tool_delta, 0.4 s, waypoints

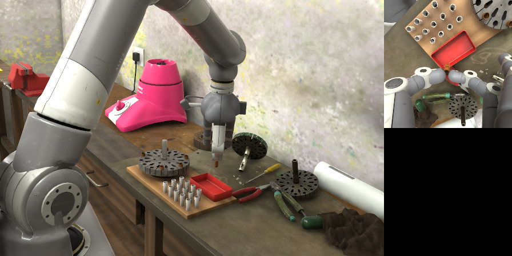R 88 482 1083, 0 100 0, 7 0 100, 4, tips 0 -17 159, 30 99 174, 0 11 160, -30 99 174. Camera 611, 2 35 94, 100 -5 0

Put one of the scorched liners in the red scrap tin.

R483493562500500509496t500505497i500500500m500494497r500500500
